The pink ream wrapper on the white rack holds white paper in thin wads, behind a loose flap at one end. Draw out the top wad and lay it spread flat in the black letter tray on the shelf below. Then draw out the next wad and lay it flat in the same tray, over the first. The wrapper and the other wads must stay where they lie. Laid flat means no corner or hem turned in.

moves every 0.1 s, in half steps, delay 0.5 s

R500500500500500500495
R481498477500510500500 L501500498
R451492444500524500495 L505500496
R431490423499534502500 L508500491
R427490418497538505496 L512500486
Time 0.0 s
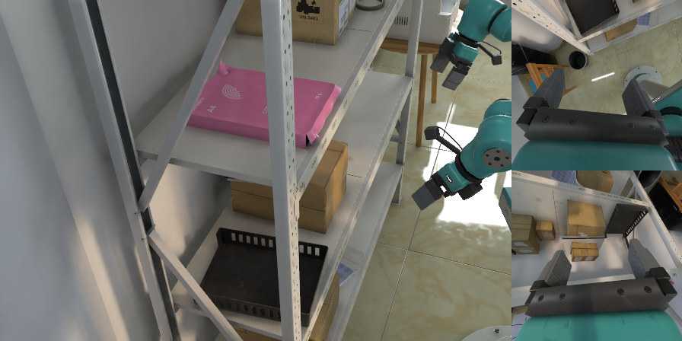C540 R614721608457590490508493401094 L581721491454585526576523561094

R428490421495540509500 L517500480
R430490425492540509496 L519500476
R432492430490540513500 L522500474
R432492430488542516496 L525500468
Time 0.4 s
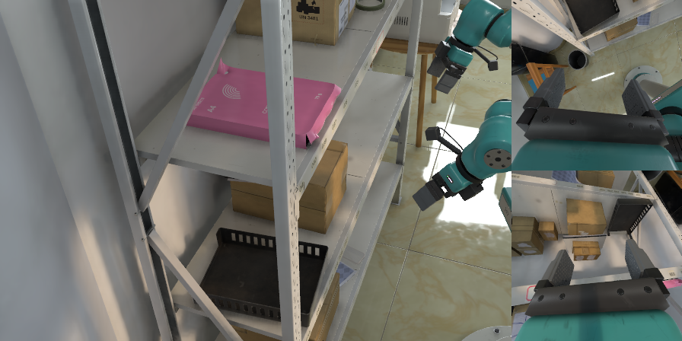C540 R607720600457590495496493400085 L582721490454585526576523561094

R436490435487542518500 L528500468
R435492437486542520496 L527500465
R437492441483542520500 L530498464
R437492441482542522500 L531500462
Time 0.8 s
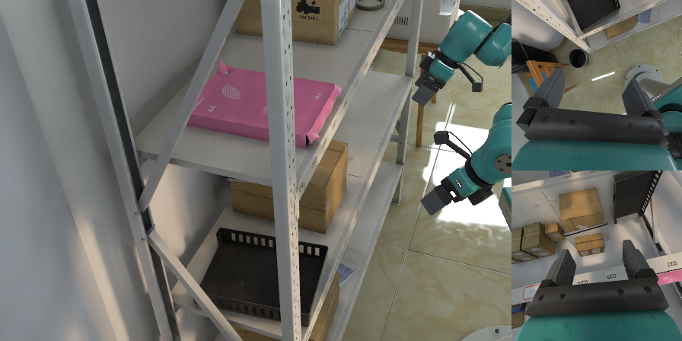C540 R591718584452587506467488407077 L586721486454585526576523561094

R440492444479542525500 L531500462
R442494445478540526500 L531502462
R442494448477540528500 L530500464
R443494451475538527500 L527500465
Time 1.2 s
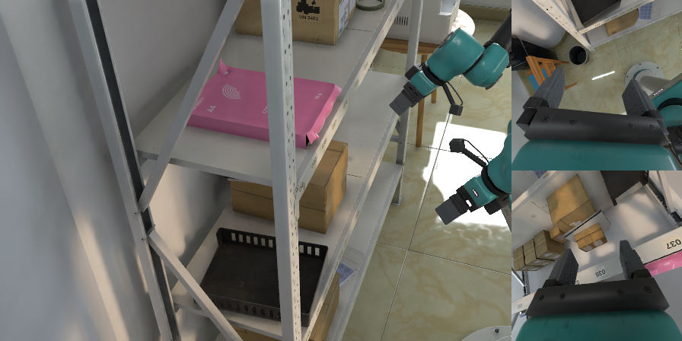C540 R577716569443581515441473424069 L592720479454585526576523561094

R445494455474536529500 L524498470
R448494454472536532500 L523500472
R451494458470536531500 L520500477
R453494461468534532500 L518500481
